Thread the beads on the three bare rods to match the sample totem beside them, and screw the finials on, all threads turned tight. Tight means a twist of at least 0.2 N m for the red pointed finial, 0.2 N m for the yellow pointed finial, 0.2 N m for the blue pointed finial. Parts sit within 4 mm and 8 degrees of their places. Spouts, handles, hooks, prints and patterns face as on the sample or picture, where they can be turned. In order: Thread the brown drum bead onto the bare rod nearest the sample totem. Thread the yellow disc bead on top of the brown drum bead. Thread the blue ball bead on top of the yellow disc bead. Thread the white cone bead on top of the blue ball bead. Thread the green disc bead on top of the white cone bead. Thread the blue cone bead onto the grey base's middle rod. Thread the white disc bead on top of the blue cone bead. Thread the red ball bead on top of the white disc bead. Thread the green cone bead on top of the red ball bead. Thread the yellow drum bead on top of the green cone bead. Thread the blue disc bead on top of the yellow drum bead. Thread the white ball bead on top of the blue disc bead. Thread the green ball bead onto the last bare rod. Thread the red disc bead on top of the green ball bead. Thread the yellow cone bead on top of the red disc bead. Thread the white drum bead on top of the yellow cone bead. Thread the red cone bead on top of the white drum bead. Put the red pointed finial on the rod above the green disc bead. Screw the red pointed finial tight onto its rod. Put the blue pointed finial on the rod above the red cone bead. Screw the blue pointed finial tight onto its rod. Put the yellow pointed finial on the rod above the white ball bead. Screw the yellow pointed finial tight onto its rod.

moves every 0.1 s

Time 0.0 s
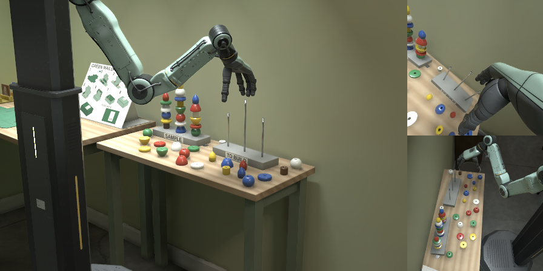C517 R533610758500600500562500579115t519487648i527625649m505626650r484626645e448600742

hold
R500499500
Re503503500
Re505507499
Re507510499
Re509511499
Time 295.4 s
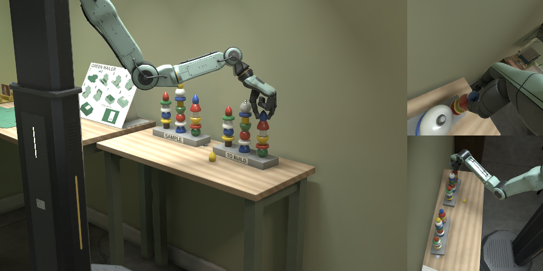C517 R563633769501600501595500468012t518534648i521576650m509554576r487551568e448590758

R500500500499533501500
R500500501499534501500
R500500501499535501500
R500500501499536501500
R500500501499534501500t507526492r500501500
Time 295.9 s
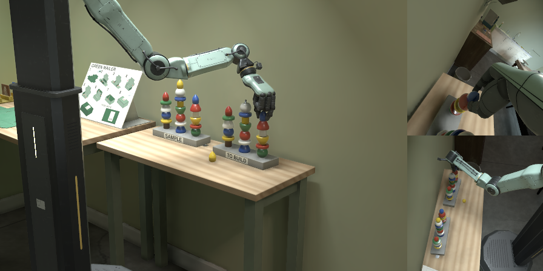C517 R562633769501600500555500416012t518534648i521576650m509554576r487551568e458583767

R500500501499528501500
R500499500500516501500
hold
hold
R500500501500499501500t504519495i502483495
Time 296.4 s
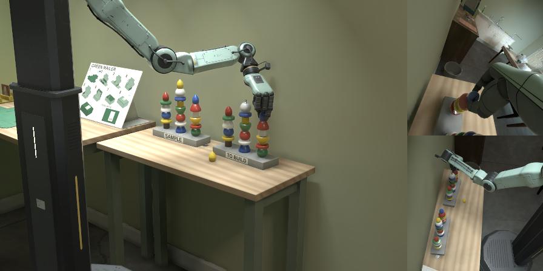C517 R562633769501600500537500407012t520534648i521576650m509554576r487552568e464577770

R501500501500498501500t501506499i501495499
R500500501500497501500t499500500i501500500
R500500501500497500500t500499500i501500500
R500500500500497500500i500500499
R500500500500495500500t500499500i500500499
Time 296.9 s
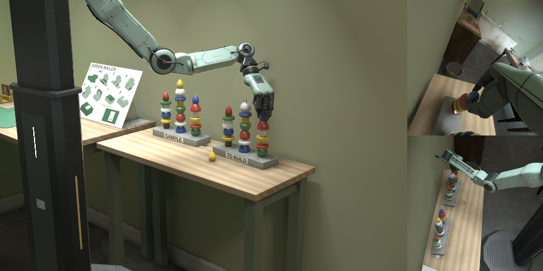C517 R562633769500600500542500409015t519532648i521578650m509554576r487552568e463578770

R500500500500485501500t500497500i499502500
R500500500500475500500t500493500i499507500m500499504r500498504
R500500500500469500500t500494500i498509500m500498508r500497507
R500500500500466500500t500497500i499506500m500498509r500497508
R500500500500465500500m499500507r500499507
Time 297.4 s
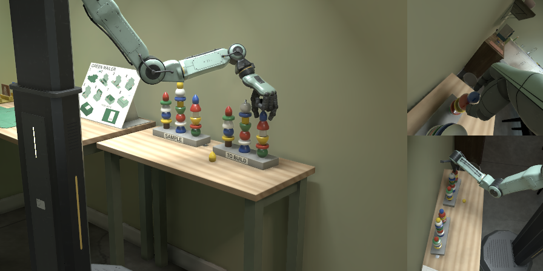C517 R563633769499600499582500443025t519526648i519587650m509552585r487548575e454586764

R500501499501467499500i500499500m499500505r500500505
R500500500501468499500
R500500500501468500500i500499500m500500503
R500500500501469500500r500500501
R500500500501469500500
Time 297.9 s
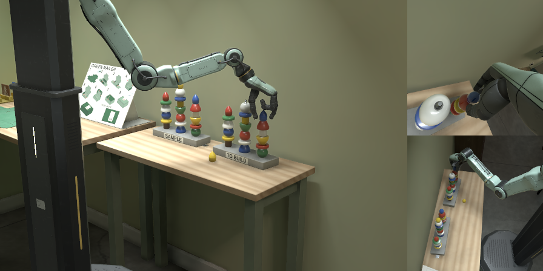C517 R563633770500600500600500501025t519526649i520587650m508552589r487548579e448591756

R500500500500469500500
R500500500500469500500
R500500500501469500500
R500500500501468501500
R500501500501467501500
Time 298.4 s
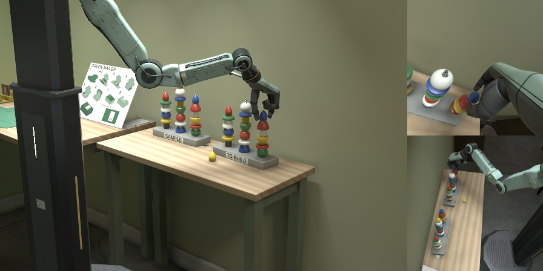C517 R563633770500600499582500558025t519526649i520587650m508552589r487548580e454587750

R500500500501467501500
R500500500501467501500
R500500500500468500500
R499500501500469500500
R499499500500471501500
